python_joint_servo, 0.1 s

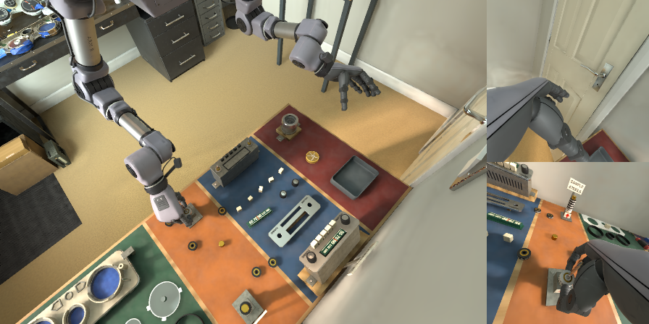R joints -26 17 109 3 -48 39, 341 -356 33, 4 18 -98, 91 -42 -4, 14, tips 17 25 109, 22 64 110, 5 43 69, -11 41 61, -27 39 55. L joints -12 7 122 153 55 -76, 496 254 191, 79 -21 -58, -26 -97 -1, 96, tips 15 12 123, 26 -105 124, 5 -106 125, -16 -106 122, -40 -102 103. Torso joints 648. Base. Camera 681 -345 778, -41 28 -87, 67 73 -8
right.servo_j([-0.457, 0.293, 1.909, 0.044, -0.837, 0.687])
right.gripper.move(0.014)
right.move_thumb(0.017, 0.025, 0.109)
right.move_index(0.022, 0.064, 0.110)
right.move_middle(0.005, 0.043, 0.069)
right.move_ring(-0.011, 0.041, 0.061)
right.move_little(-0.027, 0.039, 0.055)
left.servo_j([-0.215, 0.123, 2.124, 2.665, 0.967, -1.334])
left.gripper.move(0.096)
left.move_thumb(0.015, 0.012, 0.123)
left.move_index(0.026, -0.105, 0.124)
left.move_middle(0.005, -0.106, 0.125)
left.move_ring(-0.016, -0.106, 0.122)
left.move_little(-0.040, -0.102, 0.103)
torso.move(0.648)
base.move(0.000, 0.000, 0.000)

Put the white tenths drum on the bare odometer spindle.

right.servo_j([-0.457, 0.295, 1.907, 0.046, -0.835, 0.687])
right.gripper.move(0.015)
right.move_thumb(0.016, 0.023, 0.109)
right.move_index(0.022, 0.065, 0.110)
right.move_ring(-0.011, 0.040, 0.062)
